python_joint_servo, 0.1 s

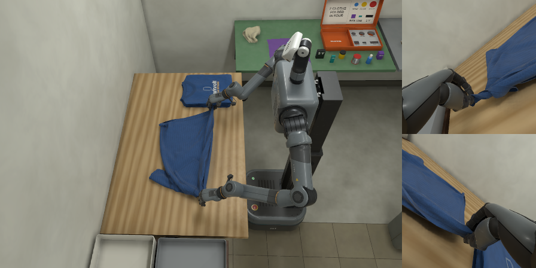R joints -15 56 -37 109 -23 -32 78, 451 -282 84, 21 1 -98, 98 2 21, 2, tips 14 38 123, 24 56 125, 6 57 126, -13 49 121. L joints -15 63 -32 105 -16 -25 80, 469 357 93, 21 0 -98, -98 -3 -21, 0, tips 19 -48 122, 25 -63 123, 6 -55 127, -13 -54 121. Torso joints 818. Base. Camera 381 1107 1758, 7 -58 -81, -100 -5 -5
right.servo_j([-0.256, 0.984, -0.648, 1.906, -0.396, -0.555, 1.369])
right.gripper.move(0.002)
right.move_thumb(0.014, 0.038, 0.123)
right.move_index(0.024, 0.056, 0.125)
right.move_middle(0.006, 0.057, 0.126)
right.move_ring(-0.013, 0.049, 0.121)
left.servo_j([-0.259, 1.098, -0.565, 1.831, -0.287, -0.445, 1.403])
left.gripper.move(0.000)
left.move_thumb(0.019, -0.048, 0.122)
left.move_index(0.025, -0.063, 0.123)
left.move_middle(0.006, -0.055, 0.127)
left.move_ring(-0.013, -0.054, 0.121)
torso.move(0.818)
base.move(0.000, 0.000, 0.000)

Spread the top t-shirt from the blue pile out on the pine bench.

right.servo_j([-0.295, 0.985, -0.643, 1.917, -0.412, -0.552, 1.371])
right.gripper.move(0.000)
right.move_thumb(0.020, 0.067, 0.110)
right.move_index(0.023, 0.039, 0.118)
right.move_middle(0.006, 0.045, 0.121)
left.servo_j([-0.297, 1.094, -0.558, 1.840, -0.300, -0.440, 1.404])
left.move_thumb(0.021, -0.072, 0.110)
left.move_index(0.025, -0.055, 0.120)
left.move_middle(0.006, -0.041, 0.120)
